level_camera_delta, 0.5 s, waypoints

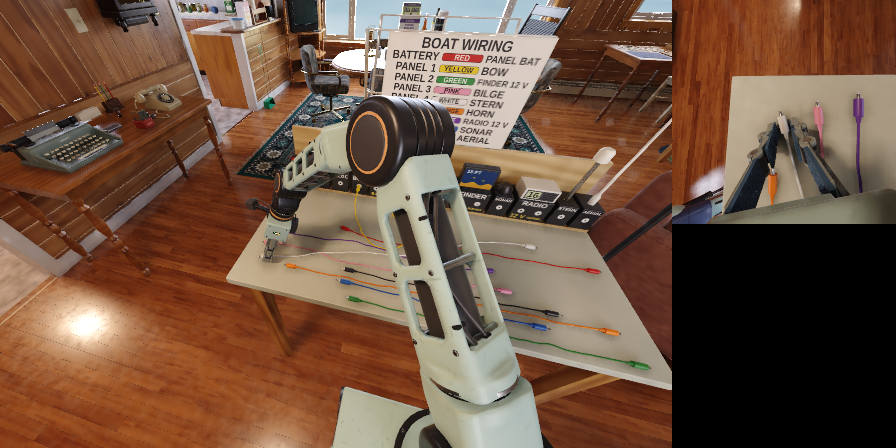R -210 612 472, -37 93 -1, -3 0 100, 22. Base. Camera 636, 0 72 70, 100 0 0

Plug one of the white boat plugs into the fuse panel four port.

R500500500500500500486 B500500500
